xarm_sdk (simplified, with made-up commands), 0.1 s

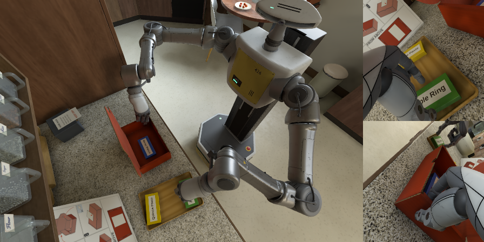R 661 -144 950, 28 1 -96, 2 100 2, 0, tips 18 49 133, 17 68 135, 7 48 67, -11 46 60. L 653 253 941, 0 0 -100, -96 29 0, 32, tips 13 -17 134, 16 -84 135, 7 -47 80, -11 -43 71. Base. Camera 732 324 1647, -29 -44 -85, -83 55 0
right.set_servo_cartesian([660.5, -144.1, 950.0, 178.9, 16.5, 178.5])
right.set_gripper_position(0)
right.move_thumb(18.4, 48.9, 133.1)
right.move_index(17.4, 67.8, 134.7)
right.move_middle(7.3, 48.3, 67.4)
right.move_ring(-11.2, 46.4, 59.9)
left.set_servo_cartesian([653.0, 252.6, 941.5, 179.9, 0.0, -106.8])
left.set_gripper_position(263)
left.move_thumb(13.1, -17.1, 134.0)
left.move_index(16.3, -83.8, 135.0)
left.move_middle(6.7, -46.9, 80.0)
left.move_ring(-10.7, -43.5, 70.8)
base.move(0.0, 0.0, 0.0)

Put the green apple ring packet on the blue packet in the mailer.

right.set_servo_cartesian([660.6, -144.1, 950.1, 178.9, 16.4, 178.5])
right.move_thumb(19.4, 82.0, 114.1)
right.move_index(22.6, 33.5, 118.5)
right.move_middle(7.2, 48.4, 67.4)
right.move_ring(-11.2, 46.5, 60.4)
left.set_servo_cartesian([653.4, 252.4, 926.5, 180.1, 0.0, -106.8])
left.set_gripper_position(255)
left.move_thumb(12.6, -17.8, 133.9)
left.move_index(16.8, -79.2, 135.0)
left.move_middle(6.7, -46.8, 79.8)
left.move_ring(-10.7, -43.6, 70.6)
base.move(-0.1, -0.1, 0.0)
